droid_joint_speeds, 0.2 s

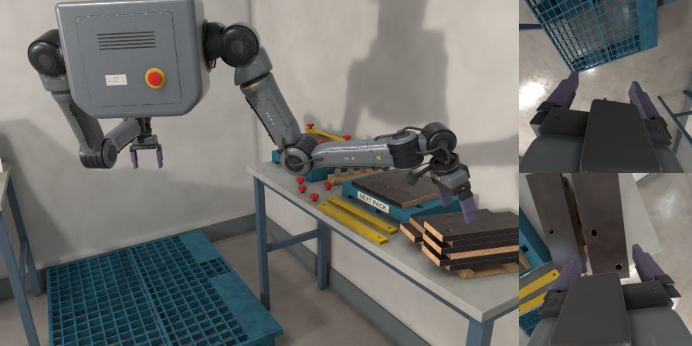R joints 4 22 116 87 -25 -88 -13, -63 -800 1026, 8 -36 -93, -98 -21 0, 94. L joints 17 -1 -5 86 3 -102 2, 525 214 977, 0 0 -100, 0 -100 0, 94. Torso joints 612. Base. Camera -1071 -361 1501, 94 7 -34, 6 -100 -5

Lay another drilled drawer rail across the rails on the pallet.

[-0.06, 0.06, -0.06, -0.14, 0.05, 0.07, 0.03, 0.00, 0.00, 0.00, 0.00, 0.00, 0.00, 0.00, 0.00, 0.00, 0.000, 0.000, 0.000, 0.00]
